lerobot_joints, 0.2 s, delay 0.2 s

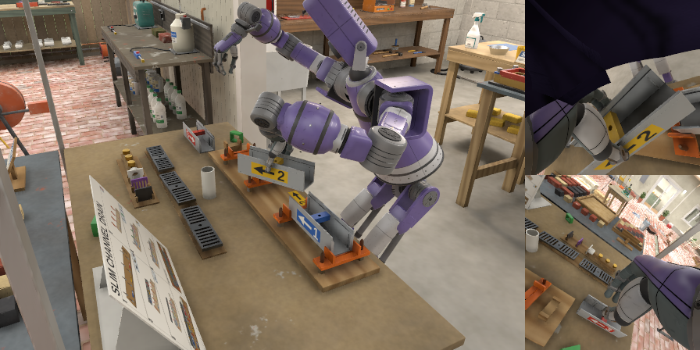R joints 148 72 -82 105 93 -88 24, 483 -317 316, 0 0 -100, 98 18 0, 14, tips 15 32 124, 24 62 125, 7 61 125, -10 40 66. L joints 118 58 -72 90 129 -102 -102, 460 230 187, 18 -19 -97, 75 66 1, 61, tips 15 -8 125, 23 -83 125, 6 -83 125, -10 -43 56. Torso joints 390. Base. Camera 787 1261 728, -24 -85 -47, -96 27 0
{"right_j1.pos": 148.1, "right_j2.pos": 72.3, "right_j3.pos": -82.0, "right_j4.pos": 105.1, "right_j5.pos": 93.1, "right_j6.pos": -88.0, "right_j7.pos": 24.3, "right_grip.pos": 15, "right_thumb_x.pos": 15.3, "right_thumb_y.pos": 32.1, "right_thumb_z.pos": 124.2, "right_index_x.pos": 24.0, "right_index_y.pos": 61.6, "right_index_z.pos": 125.3, "right_middle_x.pos": 6.5, "right_middle_y.pos": 61.3, "right_middle_z.pos": 124.9, "right_ring_x.pos": -9.7, "right_ring_y.pos": 40.3, "right_ring_z.pos": 65.6, "left_j1.pos": 117.9, "left_j2.pos": 58.2, "left_j3.pos": -71.6, "left_j4.pos": 89.8, "left_j5.pos": 129.0, "left_j6.pos": -101.9, "left_j7.pos": -102.0, "left_grip.pos": 63, "left_thumb_x.pos": 15.0, "left_thumb_y.pos": -7.6, "left_thumb_z.pos": 124.5, "left_index_x.pos": 23.5, "left_index_y.pos": -83.3, "left_index_z.pos": 125.2, "left_middle_x.pos": 6.2, "left_middle_y.pos": -83.2, "left_middle_z.pos": 125.0, "left_ring_x.pos": -10.0, "left_ring_y.pos": -42.8, "left_ring_z.pos": 55.6, "t1.pos": 390.3, "forward.pos": 0.0, "left.pos": 0.0, "turn_left.pos": 0.0}

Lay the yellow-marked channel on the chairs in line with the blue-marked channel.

{"right_j1.pos": 147.6, "right_j2.pos": 72.5, "right_j3.pos": -82.3, "right_j4.pos": 105.6, "right_j5.pos": 92.9, "right_j6.pos": -87.5, "right_j7.pos": 24.5, "right_grip.pos": 15, "right_thumb_x.pos": 14.5, "right_thumb_y.pos": 32.6, "right_thumb_z.pos": 124.2, "right_index_x.pos": 23.9, "right_index_y.pos": 61.7, "right_index_z.pos": 125.3, "right_middle_x.pos": 6.5, "right_middle_y.pos": 61.4, "right_middle_z.pos": 124.9, "right_ring_x.pos": -9.8, "right_ring_y.pos": 40.0, "right_ring_z.pos": 65.4, "left_j1.pos": 116.0, "left_j2.pos": 48.9, "left_j3.pos": -73.0, "left_j4.pos": 93.3, "left_j5.pos": 129.6, "left_j6.pos": -110.8, "left_j7.pos": -116.6, "left_grip.pos": 48, "left_thumb_x.pos": 15.4, "left_thumb_y.pos": -28.7, "left_thumb_z.pos": 122.5, "left_index_x.pos": 22.6, "left_index_y.pos": -72.0, "left_index_z.pos": 124.4, "left_middle_x.pos": 5.6, "left_middle_y.pos": -71.9, "left_middle_z.pos": 123.0, "left_ring_x.pos": -9.9, "left_ring_y.pos": -42.0, "left_ring_z.pos": 56.1, "t1.pos": 393.8, "forward.pos": -0.1, "left.pos": 0.0, "turn_left.pos": 0.0}
